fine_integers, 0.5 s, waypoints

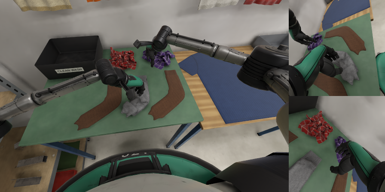R 616 -129 987, 0 -1 -100, 100 8 0, 55, tips 15 12 124, 21 82 125, 4 82 125, -13 82 121, -27 84 110. L 396 -16 969, -4 7 -100, -54 84 8, 36, tips 15 -21 124, 21 -72 125, 4 -72 125, -13 -73 121, -27 -74 110. Base. Head -9 54. Camera 81 -11 1424, 56 -9 -83, -15 -99 0
61625,-12937,98667,21264,23022,-66,5540,1482,1167,12427,2093,8176,12504,411,8239,12483,-1279,8199,12137,-2736,8433,10956,39575,-1643,96880,8810,-29951,-1269,3573,1519,-2136,12448,2097,-7174,12544,392,-7242,12496,-1263,-7254,12127,-2705,-7423,10954,0,0,0,-1504,9501

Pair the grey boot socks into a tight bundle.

61609,-12904,98684,21260,23020,-67,5579,1478,1127,12440,2114,8225,12516,400,8222,12531,-1277,8203,12133,-2726,8432,10957,38629,116,95900,9269,-30049,82,4012,1519,-1936,12448,2097,-7474,12544,392,-7442,12496,-1263,-7454,12127,-2705,-7723,10954,-10,-12,-2,-1496,9499
